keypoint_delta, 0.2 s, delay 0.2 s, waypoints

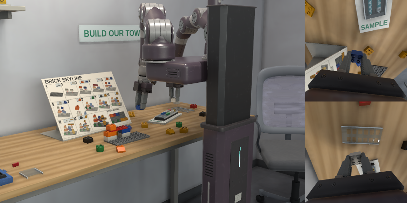R 128 405 2155, -1 100 0, 83 0 -55, 31. L -65 382 1848, -14 98 -11, 67 1 -74, 31. Base. Camera 1261, 0 19 98, 100 1 0

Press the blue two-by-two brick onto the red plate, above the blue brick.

R499500500526500484475499518 L499500499480499523521500478 B410575502
